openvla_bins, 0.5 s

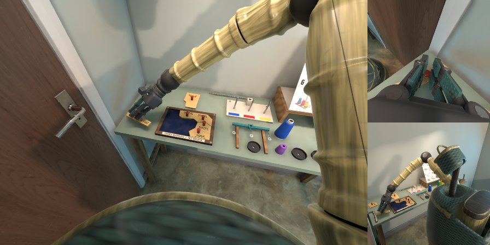R -227 -43 690, -74 60 29, -32 -70 63, 14. Camera 1360, 0 -67 -74

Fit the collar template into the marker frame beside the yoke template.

150 124 118 129 203 198 17
